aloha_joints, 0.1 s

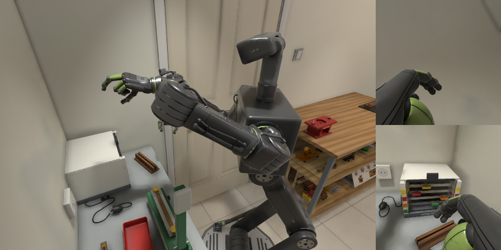R joints 8 38 4 129 58 -72 34, 439 -203 224, 12 57 -81, 98 5 18, 56, tips 15 12 124, 24 82 125, 6 82 125, -10 40 66, -21 39 60. L joints 126 15 -105 106 34 -102 115, 567 44 528, 80 14 -58, -50 -36 -79, 70, tips 15 -4 124, 24 -89 125, 7 -89 125, -10 -40 66, -21 -39 59. Torso joints 451. Base. Camera 212 718 814, 11 -85 -51, -99 -12 -1
[2.192, 0.269, -1.824, 1.850, 0.596, -1.777, 2.008, 0.73, 0.015, -0.004, 0.124, 0.024, -0.089, 0.125, 0.007, -0.089, 0.125, -0.010, -0.040, 0.066, -0.021, -0.039, 0.059, 0.132, 0.668, 0.066, 2.252, 1.010, -1.251, 0.586, 0.58, 0.015, 0.012, 0.124, 0.024, 0.082, 0.125, 0.006, 0.082, 0.125, -0.010, 0.040, 0.066, -0.021, 0.039, 0.060, 0.451, 0.000, 0.000, 0.000]

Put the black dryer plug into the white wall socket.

[2.193, 0.266, -1.823, 1.848, 0.597, -1.777, 2.008, 0.72, 0.015, -0.004, 0.124, 0.024, -0.089, 0.125, 0.007, -0.090, 0.125, -0.010, -0.040, 0.066, -0.021, -0.039, 0.059, 0.129, 0.668, 0.069, 2.251, 1.013, -1.251, 0.584, 0.58, 0.015, 0.012, 0.124, 0.024, 0.083, 0.125, 0.006, 0.082, 0.125, -0.010, 0.040, 0.065, -0.021, 0.039, 0.060, 0.451, -0.008, 0.034, 0.097]
